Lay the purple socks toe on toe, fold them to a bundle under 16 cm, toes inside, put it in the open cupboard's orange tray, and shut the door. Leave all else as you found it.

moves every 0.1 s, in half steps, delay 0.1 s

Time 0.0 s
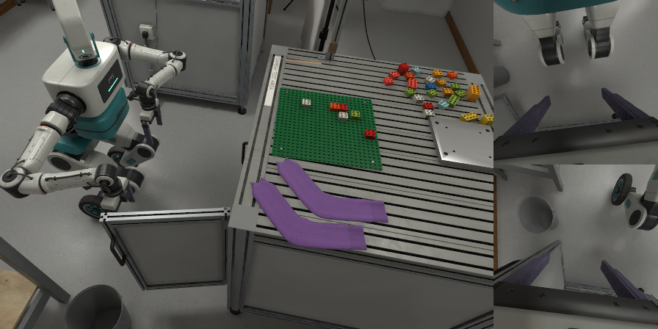C550 R391785413500600500515500599128e317727409 L400788530500600500515500599128e423730600

hold
R500498500 L500498500
R500492500e500492500 L500492500e500492500
R500484500e500484500 L500484500e500484500
R500478500e500476500 L500476500e500476500
R500470500e500468500 L500470500e500470500
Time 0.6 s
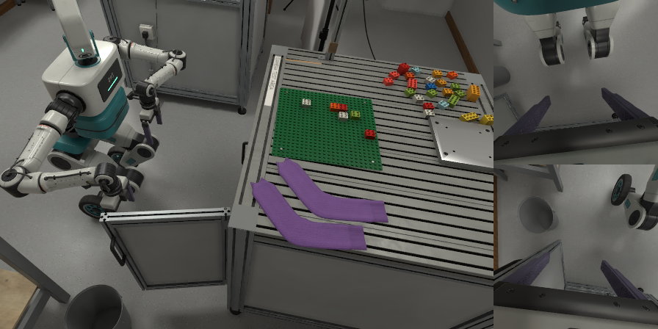C550 R391781413500600500515500599128e317724409 L400784530500600500515500599128e423727600

R500462500e500462500 L500464500e500462500
R500456500e500460500 L500458500e500458500
R500452500e500458500 L500450500e500454500
R500448500e500456500 L500448500e502452499
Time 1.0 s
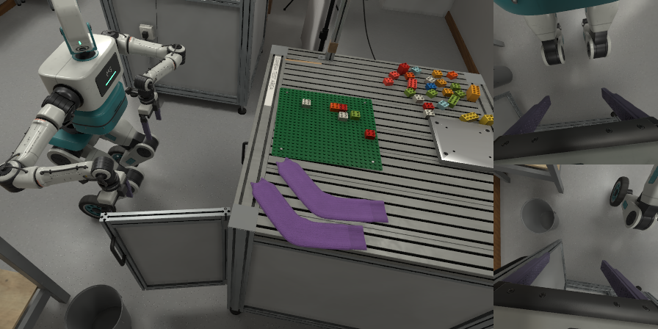C550 R392773413500600500515500599128e317715409 L400776530500600500515500599128e423717600

R500458500e500460500 L500458500e500460500
R500462500e500460500 L500460500e500462500
R500460500e500460500 L500460500e500460500
R498462501e500462500 L500462500e500462500
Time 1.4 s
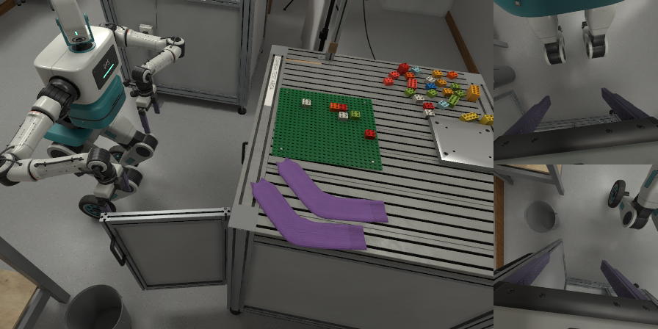C550 R391763413500600500515500599128e317706409 L400766530500600500515500599128e423708600

R500464500e500462500 L500466500e500464500
R502466499e500462500 L500466500e500464500
R500462500e500462500 L500462500e500462500
R500460500e500462500 L500460500e500460500
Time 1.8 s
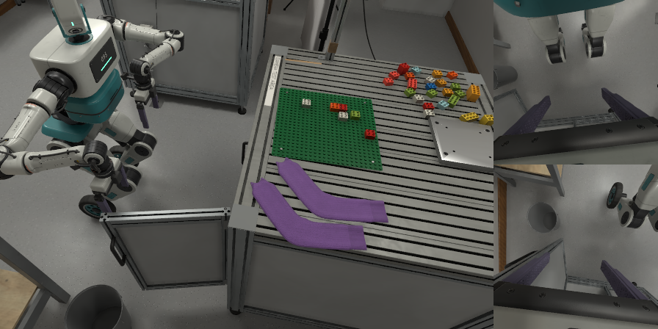C550 R391755413500600500515500599128e317697409 L400758530500600500515500599128e423700600

R500462500e500462500 L500462500e500462500
R500462500e500462500 L500464500e500464500
R500462500e500462500 L500464500e500464500
R500464500e500462500 L500462500e500462500
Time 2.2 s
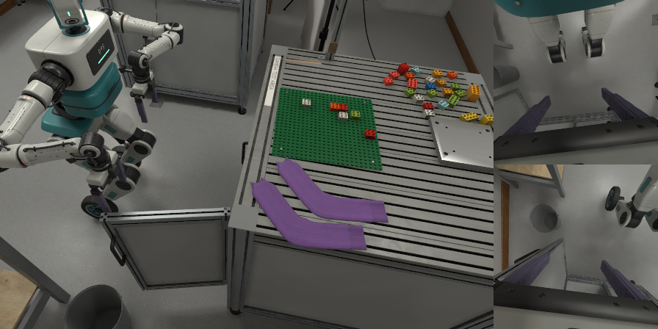C550 R391746413500600500515500599128e317689409 L400749530500600500515500599128e423691600

R500464500e500462500 L500462500e500462500
R500462500e500462500 L500462500e500462500
R500462500e500462500 L500464500e500462500
R500460500e500462500 L500460500e500462500
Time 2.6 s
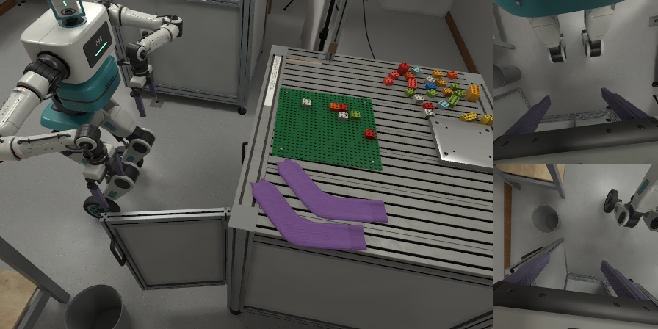C550 R391738413500600500515500599128e317680409 L400741530500600500515500599128e423683600

R500462500e500462500 L500460500e500462500
R500462500e500462500 L500460500e500460500
R500464500e500462500 L500464500e500462500
R500462500e500462500 L500464500e500462500
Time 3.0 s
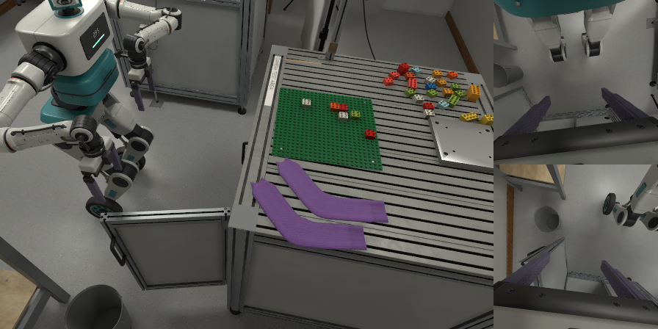C550 R391729413500600500515500599128e317672409 L400732530500600500515500599128e423674600

R500460500e500462500 L500462500e500462500
R500460500e500462500 L500462500e500462500
R500464500e500462500 L500464500e500464500
R500466500e500464500 L500466500e500464500
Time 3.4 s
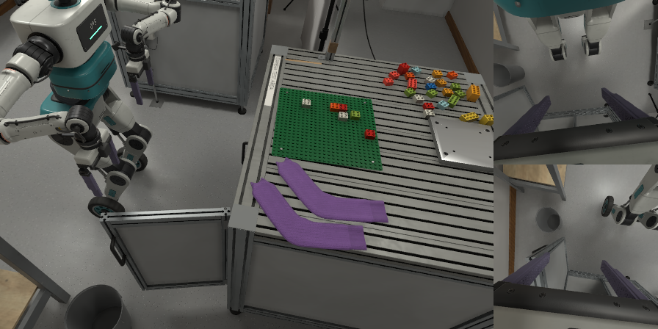C550 R391720413500600500515500599128e317663409 L400723530500600500515500599128e423665600

R500466500e500464500 L500464500e500464500
R500464500e500464500 L500462500e500464500
R500464500e500464500 L500464500e500464500
R500464500e500464500 L500466500e500464500
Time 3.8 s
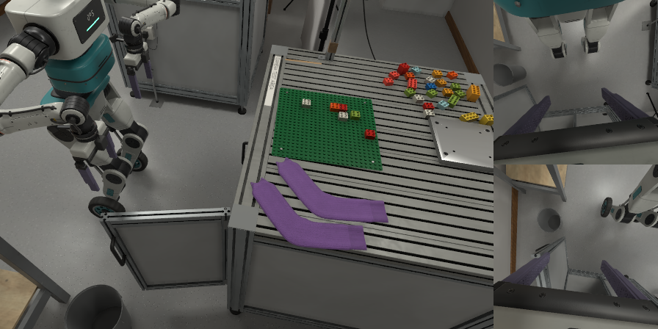C550 R391712413500600500515500599128e317655409 L400715530500600500515500599128e423657600

R500466500e500464500 L500468500e500466500
R500474500e498466501 L500472500e498470501
R500482500e498472501 L500480500e498476501
R500488500e500484500 L500490500e499486498
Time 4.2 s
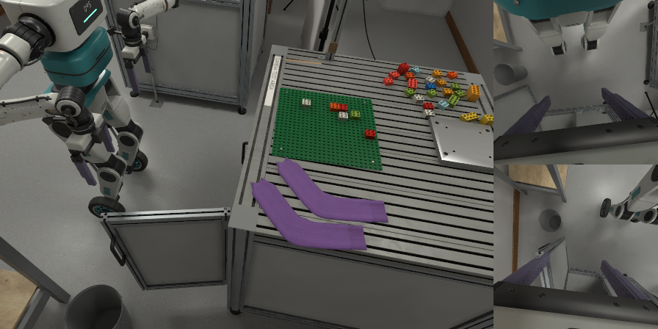C550 R391705413500600500515500599128e317648409 L400708530500600500515500599128e423651600

R500496500
hold
hold
hold
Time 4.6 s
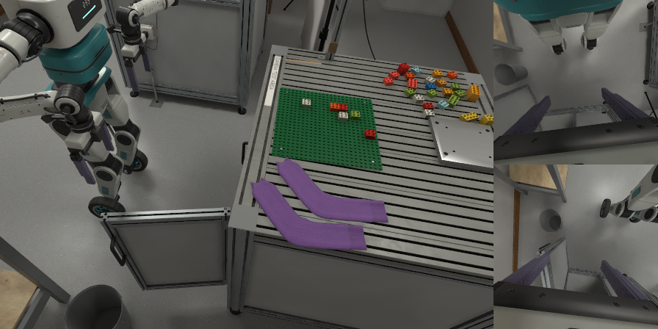C550 R391705413500600500515500599128e317647409 L400708530500600500515500599128e423650600

hold
hold
Re503506500
Re501518502
Re504522502
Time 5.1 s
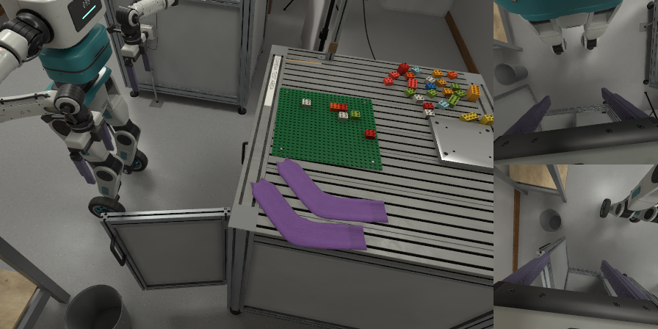C550 R391705413500600500515500599128e317649409 L400708530500600500515500599128e423650600

Re507524503
Re508532504
Re509538506
Re510542508
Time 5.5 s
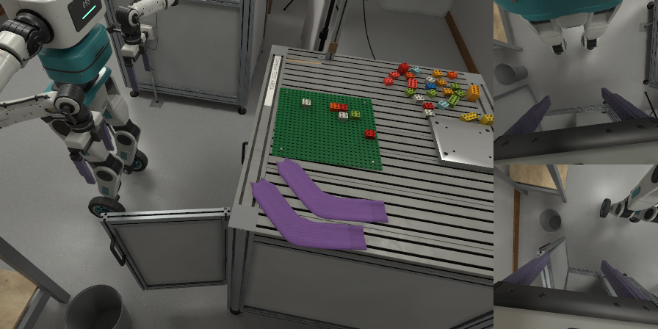C550 R391705413500600500515500599128e319656410 L400708530500600500515500599128e423650600

Re514544510
Re513532508
hold
hold
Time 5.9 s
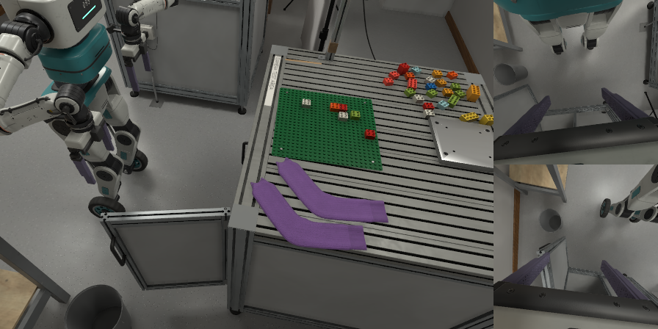C550 R391705413500600500515500599128e321663411 L400708530500600500515500599128e423650600

R522496497499500491500e499482496 L495526518500506500500
R548490496499498484500e500464490 L490556538500512500500
R568482492497498478500e504454488 L491574553499516498500
R580476488496498473500e508458490 L491580560499520498500
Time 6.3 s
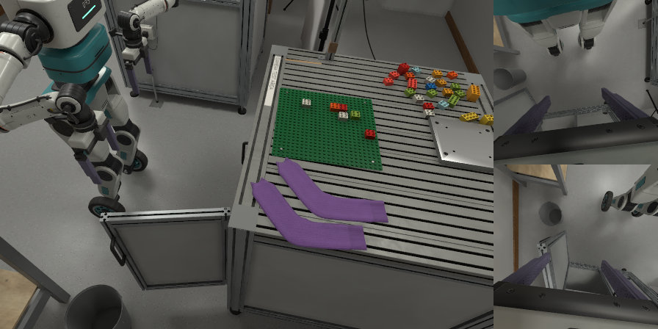C550 R401703411510599499514500599128e321656410 L398719537501600500523500597128e422656608

R578472487496498473500e509458491 L491576560500520500500
R572468488496498476500e514454492 L491570557500520500500
R569462486497498478500e522486497 L492568559500520500500
R572452484498498477500e538532502 L494570565500522500500
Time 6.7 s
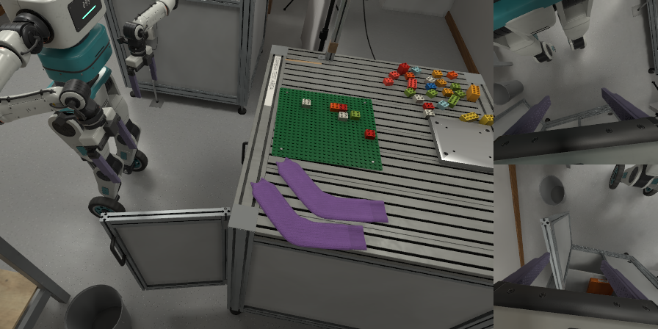C550 R416696409528596496512501599128e325648408 L396735550501600499538500593128e418663622

R573448486498498480500e553546507 L495574569500526500500
R567442485497498482500 L496574574502528499500
R562436484497498485500 L498574577502528499500
R556434483498498487500 L496572578500528500500
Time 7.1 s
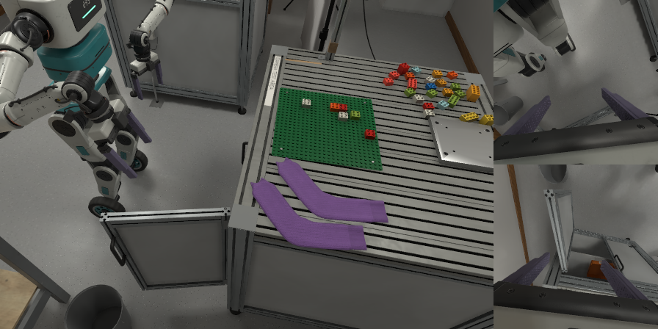C550 R431683405540591496510500599128e338656410 L395752567501600500557500582128e411666638

R555432484499498488500 L498570582500530500500
R550430484498498490500 L500568583500530500500e464492560
R547426484499498491500 L501568582500530500500e467490550
R542424483498498494500 L502566584500532500500e466490546
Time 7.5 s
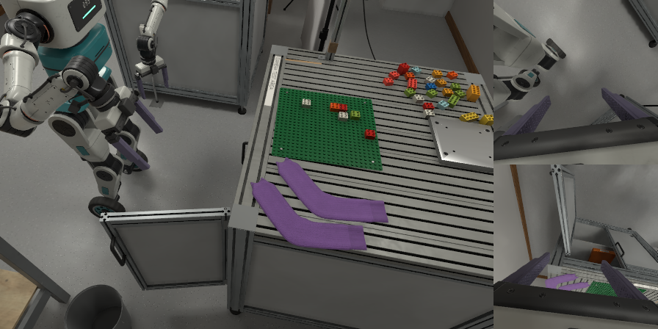C550 R444665401548588497508499600128e353654413 L395770587500600499577500564128e403665651

R540424484498500494500 L501566585501532502500e465494541
R537424484498500494500 L502564587503532500500e458502541
R535424483 L503562588502534499500e458504537
R533424484499498498500 L503562588500534500500e458504534
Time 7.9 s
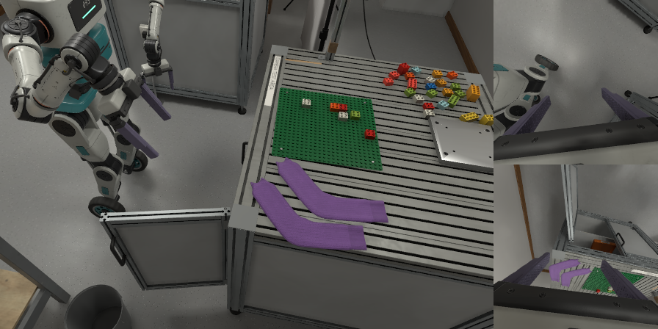C550 R451650398550587497507500600128e366644417 L395782604500600500589500545128e394665660

R528430488 L504556583500532500500e467504526
R521444488 L505546570502526499500e474506518
R513462491 L502532548502518499500e479508512
R507484495 L500514522e487504506
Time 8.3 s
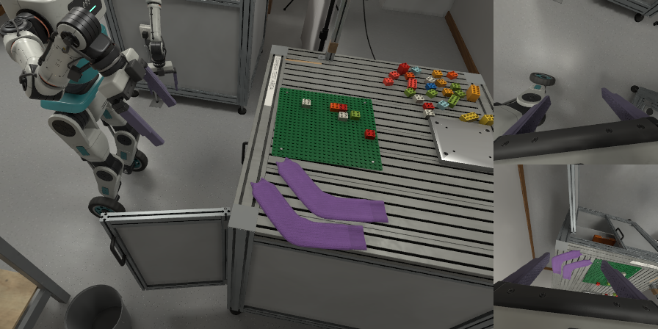C550 R456637396550587497506500600128e374631423 L395793620499600501596501526128e388666665

R503498498499500498500 L502502503500502500500
hold
hold
B501500498
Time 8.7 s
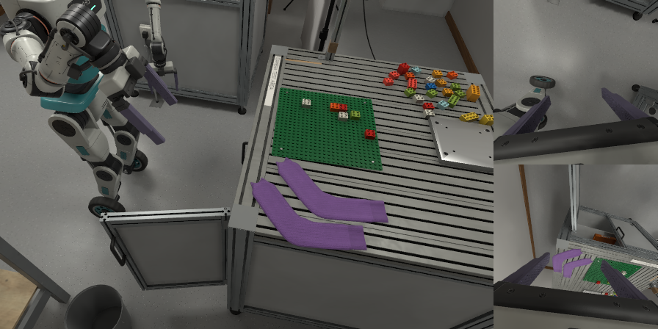C550 R456637395550586497506500600128e374631423 L395793620499600501597501525128e388666665

B505500491
B512500479
R500502497 B519499467
B525499457
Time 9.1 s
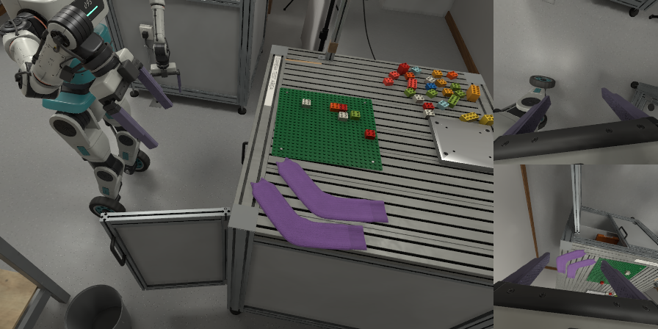C550 R451637387550586494512500599128e371631419 L404793615500600500598500520128e399666660

R498502497 L502500499 B530499449
B534498441
B538498434
B541497429
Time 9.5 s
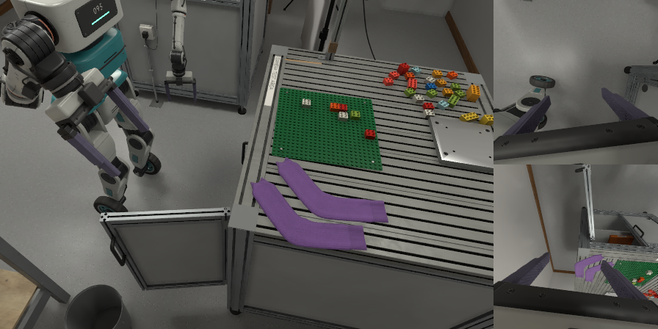C550 R435637363548586485530500595128e362631409 L430793596500600501600500502128e433666641

R499502498500502500500 B543497426
B543497425
R499500498500500500500 L500498500 B543497425
B542497427
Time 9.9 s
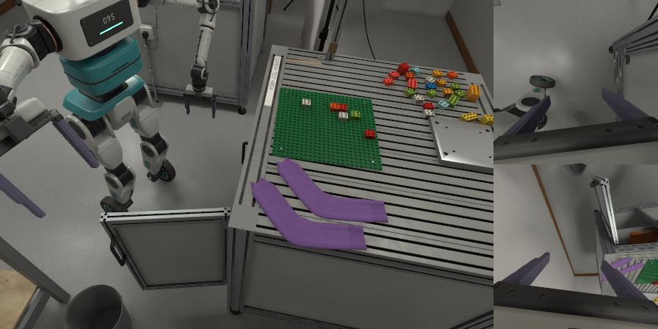C550 R408637338543586474552500585128e347631399 L458793565500600501598501479128e471666608

B539497430
B536498436
B532498444
B527499452
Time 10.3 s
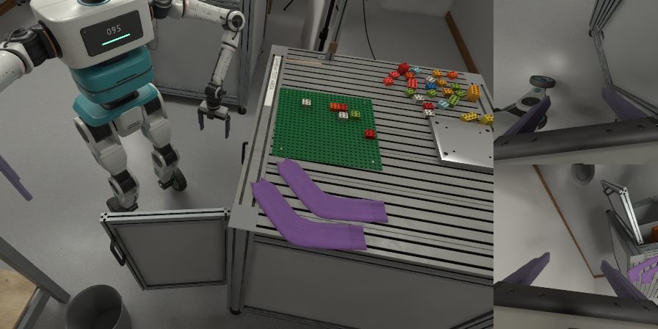C550 R380637321537586466568500573128e333631394 L474793534500600501591501459128e496666574

R501500502 B522499461
R501498502 B516500472
B510500483
R504498502 L500500503499500498500
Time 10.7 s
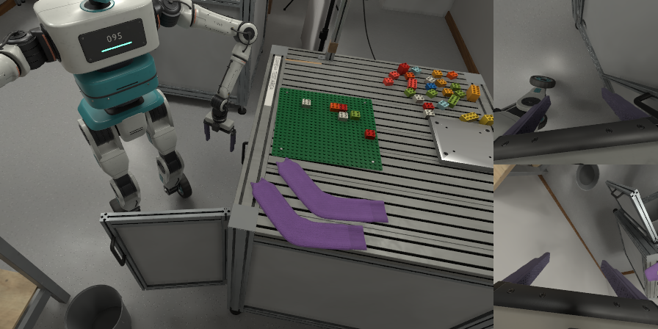C550 R367637315534586462574500567128e327631392 L480793519500600501587501451128e506666556

B502500504
B504500513
B507500520
B510500527
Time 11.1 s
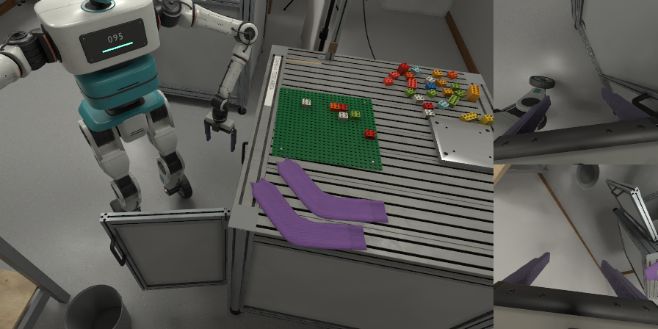C550 R375637314535586463572500569128e332631389 L481793521501600501589500454128e505666560

R503502500500498500500 B513500534
R503500500 B516501540
L501502502 B518501547
R504500499 B520501553
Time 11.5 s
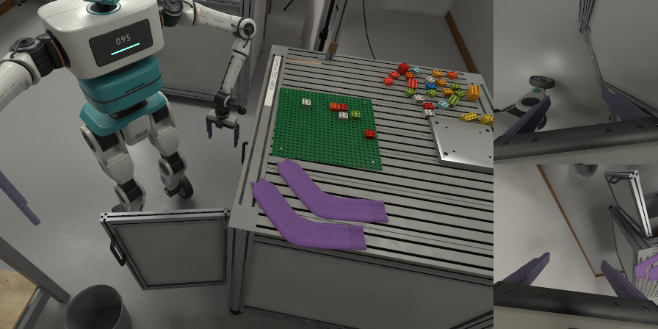C550 R405637310540586468562500578128e353631379 L484793529500600501594500465128e503666570

B522501559
B523501564
L500500500 B525502569
B527502572
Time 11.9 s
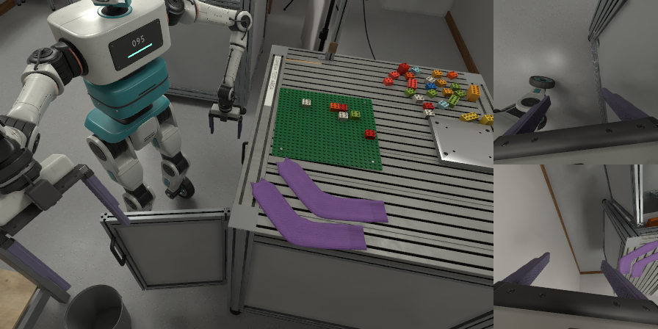C550 R452637311545586477546500589128e387631370 L486793542500600501599500485128e497666586

B528502575
R503500500 B528502578
B529502580
B530502581
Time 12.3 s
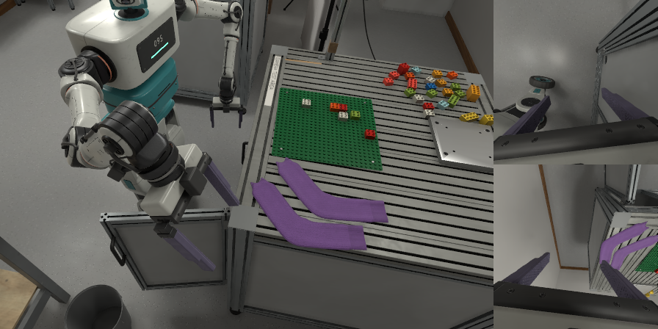C550 R508637326549586489523500597128e431631367 L485793558500600501600500509128e485666603

B530502581
B529503580
L498500501 B529503579
B529502577
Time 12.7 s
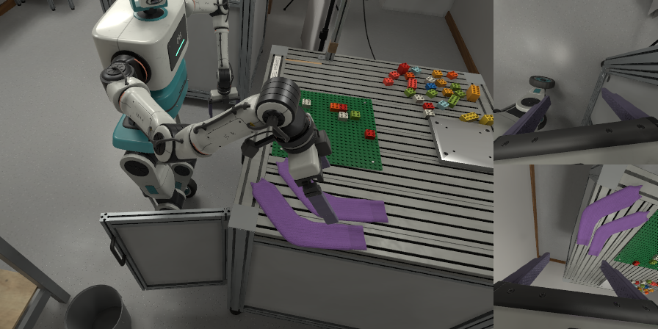C550 R560637355551586501498500600128e476631375 L481793574500600501594500533128e469666618

B528501575
B526502572
B524502568
L500500500 B523501563
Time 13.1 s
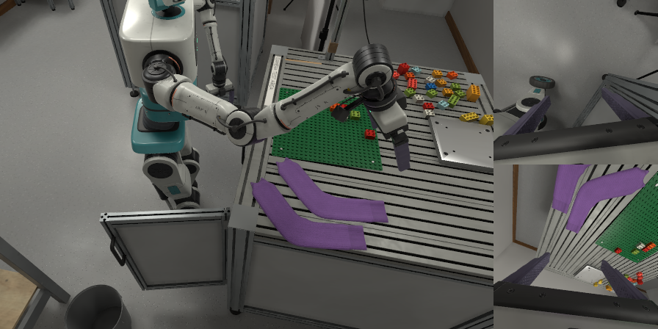C550 R600637391549586512476500597128e513631392 L473793587500600501584500554128e452666627

R499498498 B522501558
R499500496 B519501552
B517501546
L500500500 B515500540
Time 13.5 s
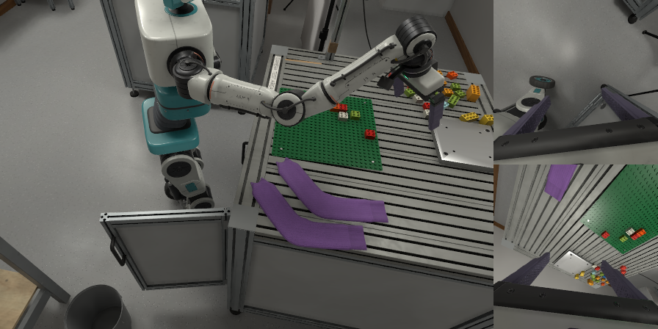C550 R623637423546586520460500592128e538631410 L466793595500600501574500567128e439666631

R499500498 B512500533
B509500526
R498498497 B506500518
R498498497 L502500499 B504500510
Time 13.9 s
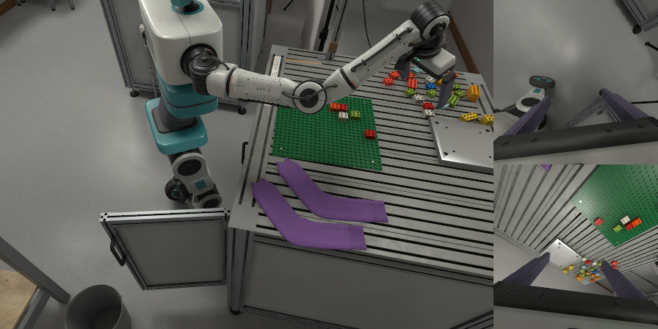C550 R633637440545586524452500588128e549631420 L462793598499600501568500573128e432666632

hold
hold
hold
hold
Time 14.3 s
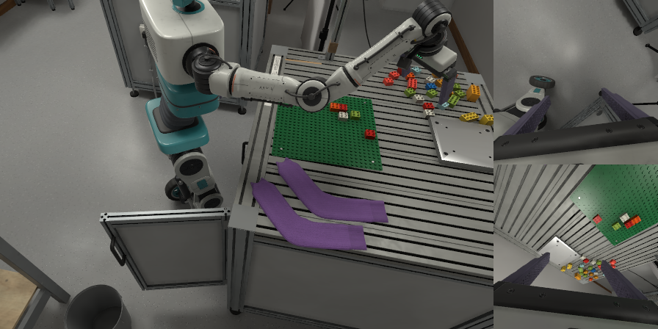C550 R633637441545586524452500588128e549631420 L462793598499600501568500573128e431666632

hold
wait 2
R485516469498506504460
R470534436499512508460
R463542419500516510460
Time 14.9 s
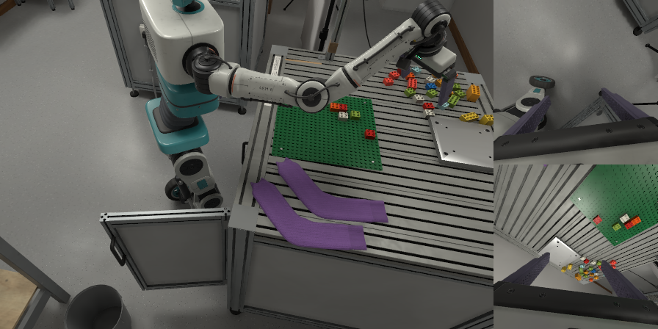C550 R631640437544587522455500589128e548634415 L462793599499600501568500573128e431666632

R458544415499516513500
R458544415498516514500e467518445
R458544415496516512460e460512440
R456546413496518512460
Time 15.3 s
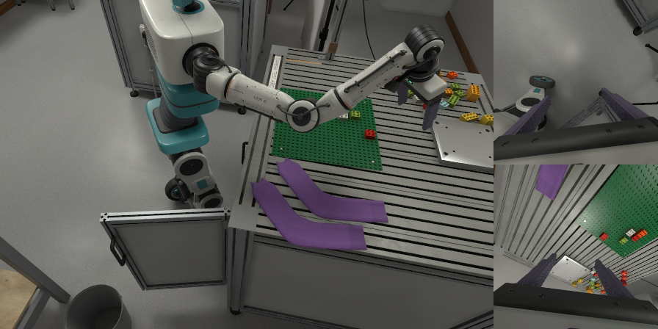C550 R621651415538591515468498595067e540639402 L462793599499600501568500573128e431666632

R456546413498518514471
R458544415499516513500
R458544415499516513500
R458544415496516512500
